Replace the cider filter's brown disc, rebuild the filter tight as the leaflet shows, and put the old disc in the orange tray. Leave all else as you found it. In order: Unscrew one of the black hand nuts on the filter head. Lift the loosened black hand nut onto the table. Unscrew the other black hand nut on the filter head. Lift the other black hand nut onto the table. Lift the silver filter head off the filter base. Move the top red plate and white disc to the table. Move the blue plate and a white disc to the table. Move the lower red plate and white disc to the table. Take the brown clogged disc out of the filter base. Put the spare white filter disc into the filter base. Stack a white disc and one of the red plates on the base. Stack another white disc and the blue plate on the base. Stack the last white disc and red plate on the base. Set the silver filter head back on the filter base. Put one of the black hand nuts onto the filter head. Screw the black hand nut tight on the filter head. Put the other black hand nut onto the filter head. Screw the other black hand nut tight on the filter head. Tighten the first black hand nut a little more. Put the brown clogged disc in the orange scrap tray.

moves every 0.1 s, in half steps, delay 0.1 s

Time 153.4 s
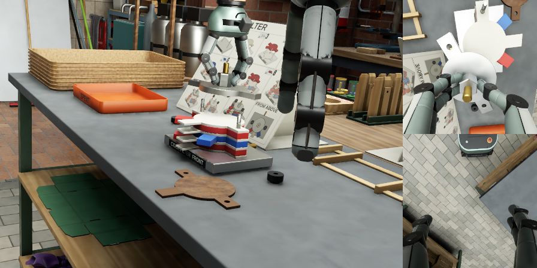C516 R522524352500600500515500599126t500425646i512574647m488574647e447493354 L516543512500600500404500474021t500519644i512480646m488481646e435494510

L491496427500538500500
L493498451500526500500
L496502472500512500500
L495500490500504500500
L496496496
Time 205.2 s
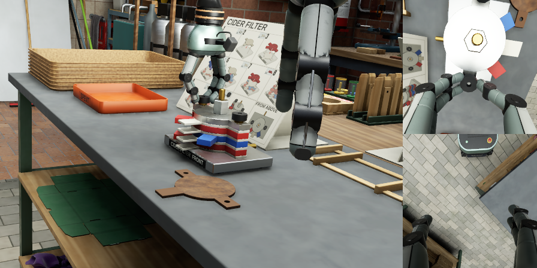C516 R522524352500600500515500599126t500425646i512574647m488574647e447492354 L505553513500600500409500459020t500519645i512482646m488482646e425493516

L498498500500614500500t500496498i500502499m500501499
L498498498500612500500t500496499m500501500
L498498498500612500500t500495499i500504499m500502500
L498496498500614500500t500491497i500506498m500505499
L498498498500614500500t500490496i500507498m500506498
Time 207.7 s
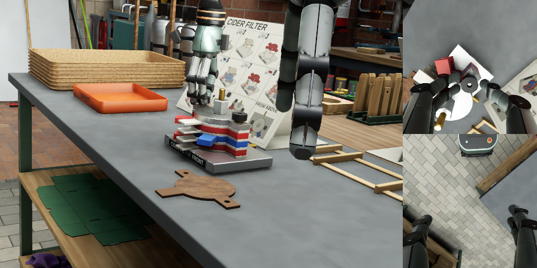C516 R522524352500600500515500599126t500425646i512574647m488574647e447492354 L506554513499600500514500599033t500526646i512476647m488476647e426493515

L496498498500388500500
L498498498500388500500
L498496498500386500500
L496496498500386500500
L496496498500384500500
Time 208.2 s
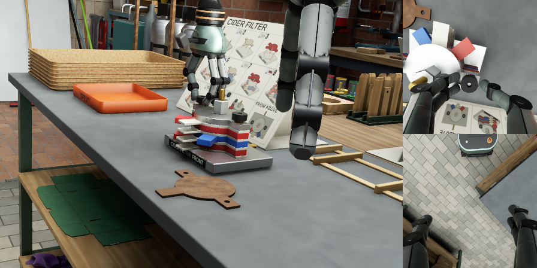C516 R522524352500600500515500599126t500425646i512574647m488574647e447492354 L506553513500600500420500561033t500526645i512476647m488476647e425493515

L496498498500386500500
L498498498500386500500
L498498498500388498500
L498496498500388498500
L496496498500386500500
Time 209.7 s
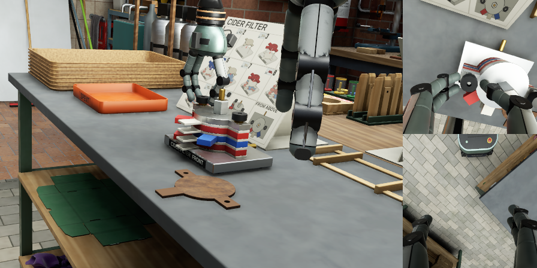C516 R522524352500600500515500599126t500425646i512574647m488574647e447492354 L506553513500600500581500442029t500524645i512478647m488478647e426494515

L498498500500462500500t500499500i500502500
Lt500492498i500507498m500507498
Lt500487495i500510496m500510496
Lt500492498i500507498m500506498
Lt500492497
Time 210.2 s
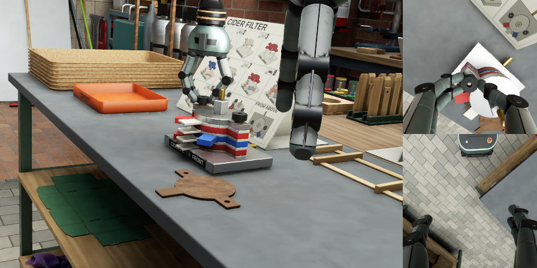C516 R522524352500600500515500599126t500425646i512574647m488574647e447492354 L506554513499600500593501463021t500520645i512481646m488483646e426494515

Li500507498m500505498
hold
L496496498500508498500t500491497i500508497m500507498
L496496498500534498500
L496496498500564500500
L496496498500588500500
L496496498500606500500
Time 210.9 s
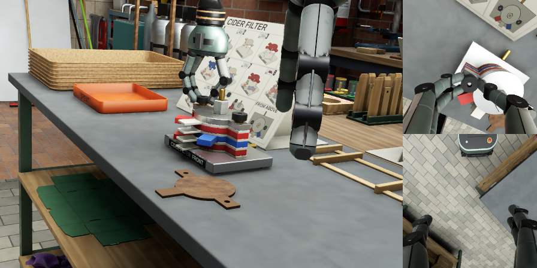C516 R522524352500600500515500599126t500425646i512574647m488574647e447492354 L506554513500600500576500435020t500520645i512482646m488483646e426493515

L496496498500612500500
L496496498500614500500t500490497i500509498
L496496498500614498500t500489496i500509497
L496496498500612498500
L496496498500614500500t500491497i500508497
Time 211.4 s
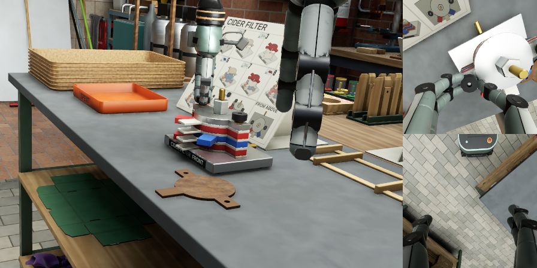C516 R522524352500600500515500599126t500425646i512574647m488574647e447492354 L506554513500600500481500402020t500520645i512482646m488483646e425493515

L496496498500614500500t500492497m500506498
L496496498500614500500i500507498
L496496498500614500500
L496496500500614500500
L496496500500614500500
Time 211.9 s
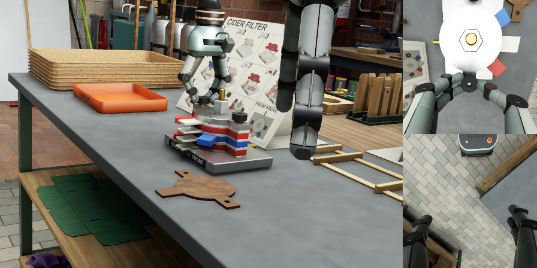C516 R522524352500600500515500599126t500425646i512574647m488574647e447492354 L505554513500600500405500470020t500520645i512481646m488483646e425493516

L496496500500612500500
L496496500500612500500
L498496498500614500500
L498496498500612500500
L498496498500614500500
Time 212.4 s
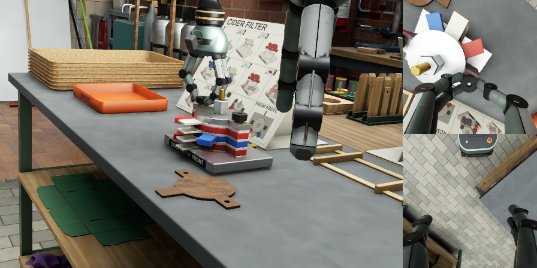C516 R522524352500600500515500599126t500425646i512574647m488574647e447492354 L506554513500600500427500569020t500520645i512482646m488483646e426493515

L498496498500612500500
L498496498500616500500
L496496498500614500500
L496496498500614500500
L498496498500616500500
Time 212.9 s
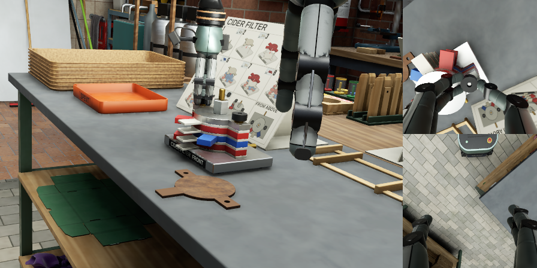C516 R522524352500600500515500599126t500425646i512574647m488574647e447492354 L506554513499600499525501597020t500520645i512482646m488483646e426493515

L498496498500612498500
L496496498500612498500
L496496498500610500500t500493498i500506498m500504499
L498496498500588500500t500497499i500502499m500502499
L498496498500558500500t500501500i500499500m500499500
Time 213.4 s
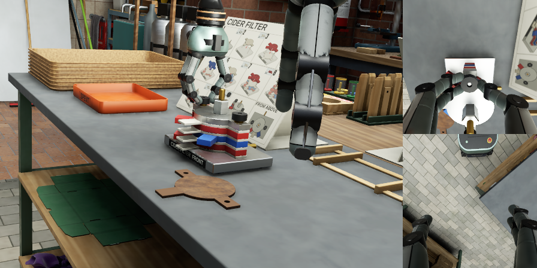C516 R522524352500600500515500599126t500425646i512574647m488574647e447492354 L506554513499600500596501529021t500520645i512482646m488483646e426494515

L496496498502514498500t500502500i500498500m500498500
L496498498502474498500t500503500i500497500m500497500
L496498500500432500500t500503500i500497500m500496500
L498498500500402500500i500497500
L498496500500390500500
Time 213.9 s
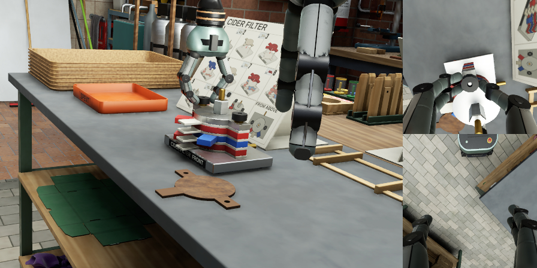C516 R522524352500600500515500599126t500425646i512574647m488574647e447492354 L506554513500600500589500546028t500524645i512478647m488479646e426494515

L496496500500386500500i500498500m500497500
L496496500500390500500
L496498500500386500500
L496498498500388500500t500501500
L496498498500388500500
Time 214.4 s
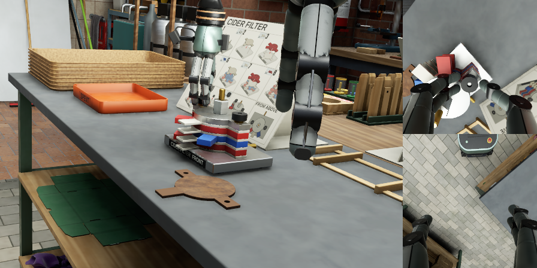C516 R522524352500600500515500599126t500425646i512574647m488574647e447492354 L506554514500600500503500600032t500525645i512476647m488476646e426493515

L496496498500386500500
L496496498500388500500
L498498498500388500500
L498498498500388500500
L496496498500388500500
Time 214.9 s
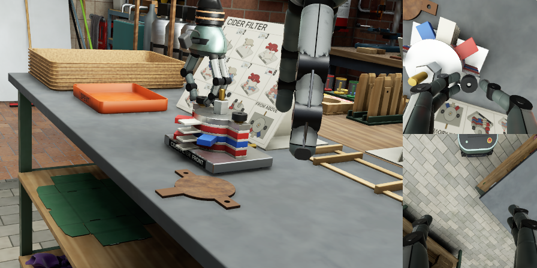C516 R522524352500600500515500599126t500425646i512574647m488574647e447492354 L505554513500600499414500550033t500526645i512476647m488476646e426493515

L496496498500388500500
L498498498500388500500
L498498498502386500500
L498496498502384500500
L498496496500388498500
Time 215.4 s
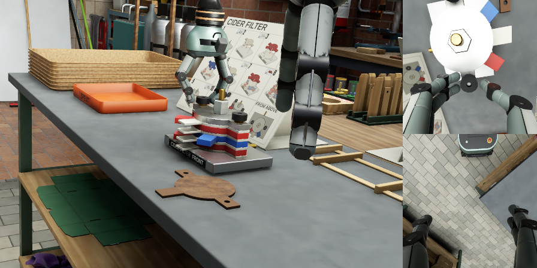C516 R522524352500600500515500599126t500425646i512574647m488574647e447492354 L505554513500600500414500449033t500526645i512476647m488476646e426493515

L498496498500388498500
L498498498500388500500
L498498498500388500500
L498498498500386500500
L498496500500388500500
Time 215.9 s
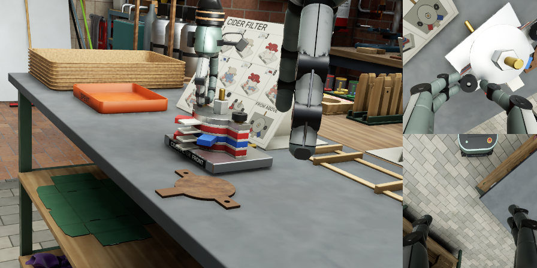C516 R522524352500600500515500599126t500425646i512574647m488574647e447492354 L506554513500600500503500400033t500526645i512476647m488476646e426494515

L498496500500388500500
L498496500502386500500t500499500i500502500m500501500
L498498498502400500500t500496500i500505500m500505500
L498498498500418500500i500505500
L498498500500444500500t500496500i500504500m500504500
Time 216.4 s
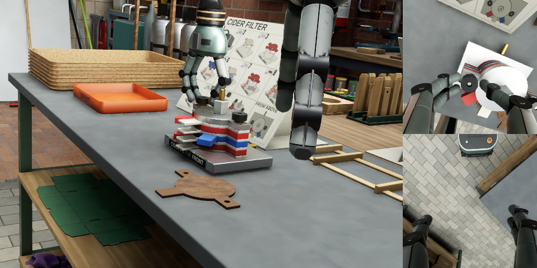C516 R522524352500600500515500599126t500425646i512574647m488574647e447492354 L506554513500600501586500448028t500523645i512479647m488478646e426494515

L498496500500478500500t500496499i500504499m500503499
Lt500486495i500511496m500510497
Lt500477490i500518493m500517494
Lm500516494
Lt500480492
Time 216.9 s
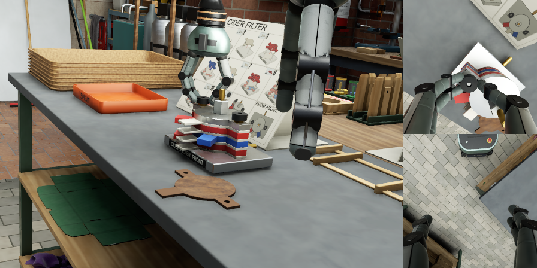C516 R522524352500600500515500599126t500425646i512574647m488574647e447492354 L506554513499600500593501463020t500520644i512482646m488483646e426494514

L496496500500522500500t500482493i500515495m500513496
L496496498500552500500t500484493i500514495m500512496
L496496498500580498500t500485494i500513495m500510496
L496496500500602498500t500491497i500508497m500505498
L496496500500612500500
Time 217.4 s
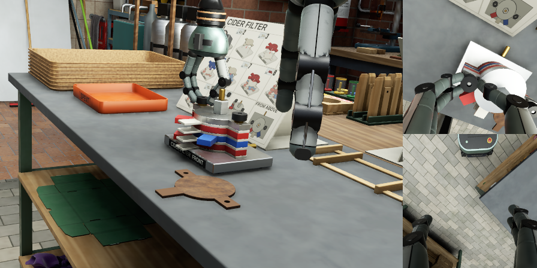C516 R522524352500600500515500599126t500425646i512574647m488574647e447492354 L506554513500600500567500426020t500520645i512482646m488483646e426494515

L496496498500612500500i500508498
L496496498500614500500
L496496498500612500500t500488496i500510497m500507498
L496496500500614500500t500489496i500509497
L496496500500614498500t500488496i500510497
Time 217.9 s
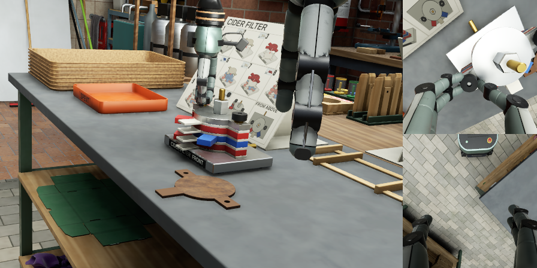C516 R522524352500600500515500599126t500425646i512574647m488574647e447492354 L505554513500600500469500405021t500520645i512482646m488483646e425493515

L498496498500614498500m500508498
L498496498500616500500
L498496498500614500500t500490497m500507498
L498498498500614500500t500491497i500509497m500506498
L498496498500612500500i500508497
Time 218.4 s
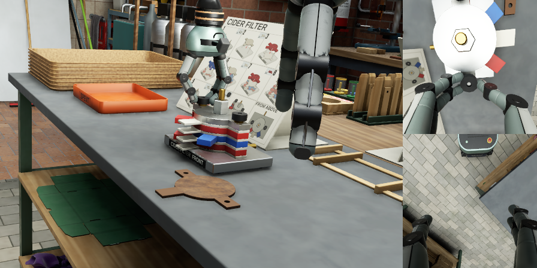C516 R522524352500600500515500599126t500425646i512574647m488574647e447492354 L505554513501600500402501483021t500520645i512482647m488483646e425493516

L498496498500612500500t500492497m500505498
L498498498500614500500t500493498i500507498m500504499
L496496498500612500500
L496496498500612500500t500491497m500505498
L496498498500612500500
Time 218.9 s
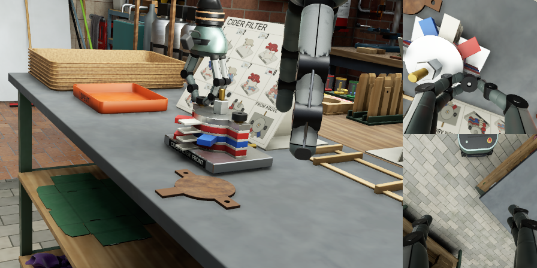C516 R522524352500600500515500599126t500425646i512574647m488574647e447492354 L506554514500600500436501577021t500520645i512481647m488482646e425493516

L496498498500616500500t500492497m500504498
L496496498500614500500
L496496498500614500500
L496498498502612500500t500490496i500508497m500506498
L496498498502612500500i500509497
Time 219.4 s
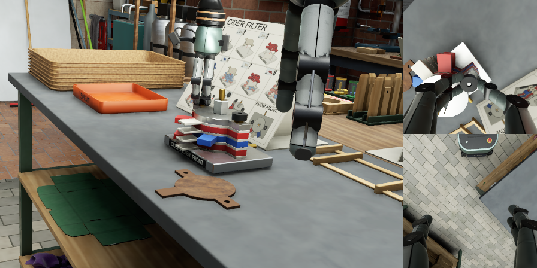C516 R522524352500600500515500599126t500425646i512574647m488574647e447492354 L506554513500600499537501593021t500520645i512482647m488482646e426493515

L496496498500614500500t500489496m500507498
L496496498500616500500t500487496i500510497m500508498
L496496498500596500500t500494498i500505499m500504499
L496496498502572500500t500501500i500501500m500499500
Lt500502500i500499500m500498500
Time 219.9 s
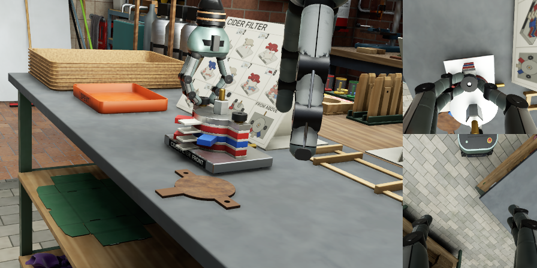C516 R522524352500600500515500599126t500425646i512574647m488574647e447492354 L506554513500600500598500521021t500521645i512481647m488483646e426494515

L496498500500488500500t500503500i500497500m500497500
L498498500500448500500t500503500i500496500m500496500
L498496500500414500500
L496496500500394500500i500497500m500497500
L496498500500390500500m500498500
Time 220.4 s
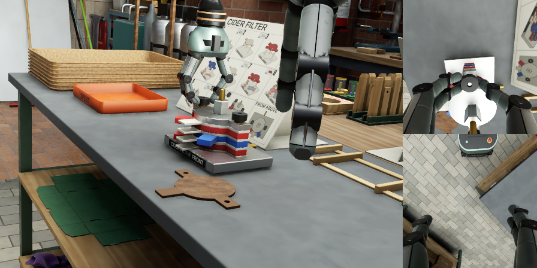C516 R522524352500600500515500599126t500425646i512574647m488574647e447492354 L506554513499600500582501557030t500525645i512477647m488479646e426494515

L496498500500388500500m500498500
L496496500500386500500i500499500
L496496498502386500500
L498498498500386500500m500499500
L498498498500388500500
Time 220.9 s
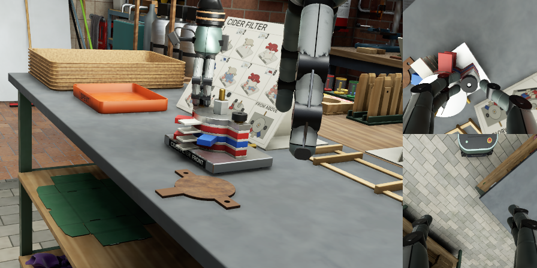C516 R522524352500600500515500599126t500425646i512574647m488574647e447492354 L505554513499600500489500599032t500525645i512476647m488476646e426493515

L496496498500388500500
L496496498500388500500
L496496498500388500500
L496498498500386500500
L498498498502386500500
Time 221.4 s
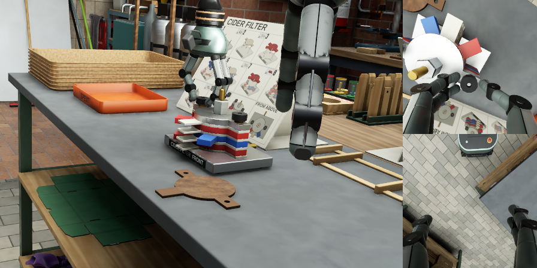C516 R522524352500600500515500599126t500425646i512574647m488574647e447492354 L505554513500600499409500540032t500525645i512476647m488476646e425493515

L498498498502386500500
L498496498500388498500
L496496498500386498500
L496496498500388500500
L498498498500386500500
